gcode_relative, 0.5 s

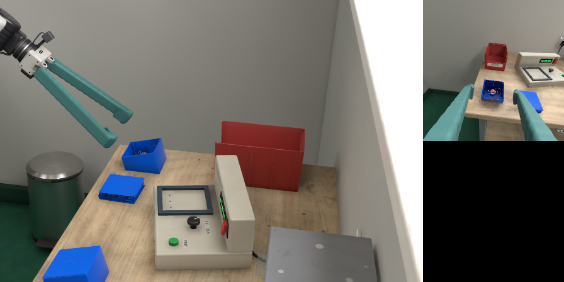R 927 330 109, 56 -55 -62, -71 -71 0, 141. Camera 136 -1123 865, 55 71 -43, 80 -60 4

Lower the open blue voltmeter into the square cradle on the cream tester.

G91 G1 X40.5 Y-40.0 Z-46.4
